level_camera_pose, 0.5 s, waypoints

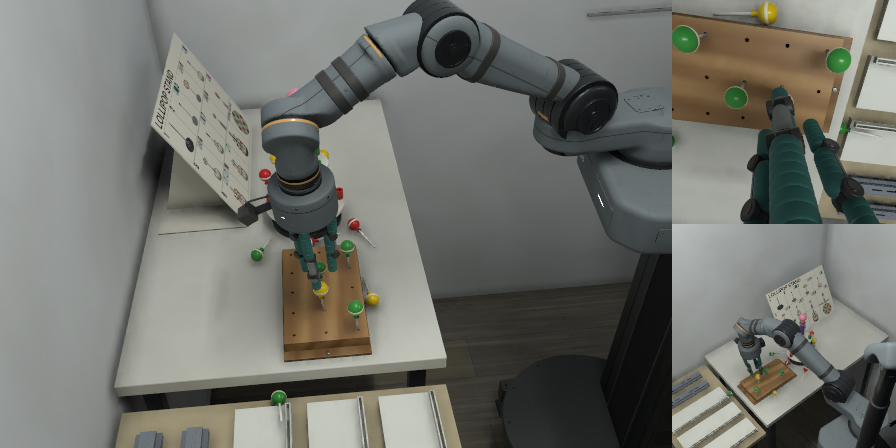R -65 775 833, 7 99 10, 81 1 -58, 36. Base. Camera 906, -3 63 78, 100 4 0
R484694458507599510581501442036 B500500500

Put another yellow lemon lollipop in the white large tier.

R485706460
